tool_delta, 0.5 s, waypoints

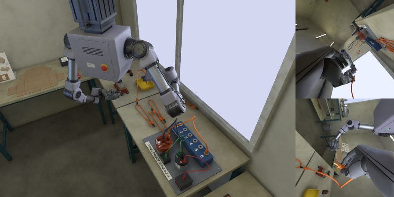R -50 828 1213, -28 64 72, -96 -20 -20, 7, tips 14 41 124, 22 64 126, 5 63 125, -12 43 55, -28 40 51. L -280 956 1228, 97 -20 12, -10 12 99, 30, tips 15 -25 124, 22 -69 125, 5 -69 125, -11 -40 66, -27 -37 59. Base. Camera 1983, -4 64 77, 100 6 0

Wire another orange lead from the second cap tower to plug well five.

R474543463481488471493t505531484i499483494m500485493r500499501l500499501 L516498497494508486499t500500500i500500500m500500500r500500500l500500500 B500500500
